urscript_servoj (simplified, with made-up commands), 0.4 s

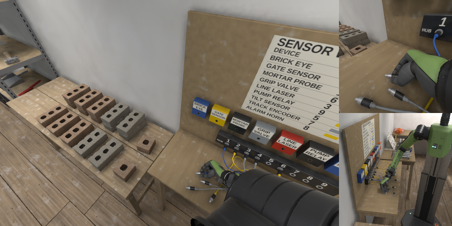R joints -38 39 91 -6 92, 300 -375 840, 37 44 -82, 74 -67 -2, 2, tips 15 33 124, 17 58 126, 7 43 70, -10 40 62. Torso joints 867. Base. Head -34 46. Camera 117 -46 1624, 58 -39 -72, -56 -83 0
servoj([-0.6655, 0.6796, 1.5883, -0.1048, 1.6078])
rq_move(250)
set_thumb([0.015, 0.033, 0.124])
set_index([0.017, 0.058, 0.126])
set_middle([0.007, 0.043, 0.070])
set_ring([-0.010, 0.040, 0.062])
set_torso([0.867])
set_base([0.000, 0.000, 0.0000])
set_head([-0.5989, 0.8001])

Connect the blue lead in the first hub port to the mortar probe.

servoj([-0.7202, 0.7587, 1.6806, -0.1599, 1.6887])
rq_move(255)
set_thumb([0.017, 0.047, 0.120])
set_index([0.018, 0.045, 0.122])
set_middle([0.007, 0.043, 0.066])
set_ring([-0.010, 0.041, 0.058])
set_base([0.000, 0.000, 0.0002])
